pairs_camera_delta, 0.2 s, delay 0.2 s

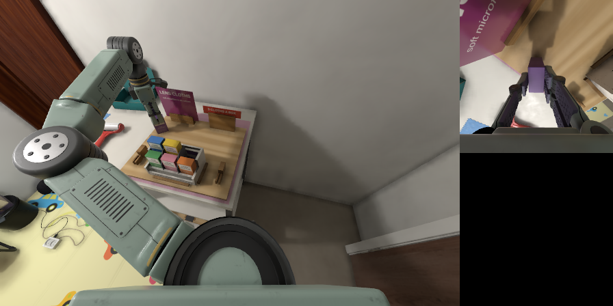R -311 -154 651, 0 63 78, 45 69 -56, 27. Base. Camera 501, 0 -63 -78

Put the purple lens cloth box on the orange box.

position x=+6 y=-19 z=-35 rotation rx=+0.0 ry=+0.9 rz=+1.1 grip=-2 | base forward=+0 left=+0 turn_left=+0.0
